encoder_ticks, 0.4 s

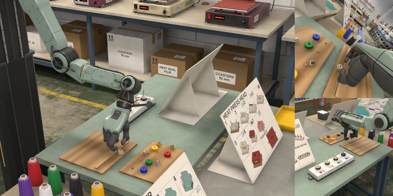R joints -5 21 66 -36 -91 95, 619 -76 33, 0 1 -100, 0 -100 -1, 14, tips 22 33 129, 23 80 131, 8 53 89, -13 48 79. Torso joints 836. Base. Camera 1587 -1248 988, -52 74 -43, 82 57 -2
1992,2290,2802,1633,1013,3134,14,22,33,129,23,80,131,8,53,89,-13,48,79,836,0,0,2048

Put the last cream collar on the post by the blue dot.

1993,2300,2771,1632,1032,3144,14,22,32,129,23,80,131,8,53,89,-13,48,79,836,0,0,2048
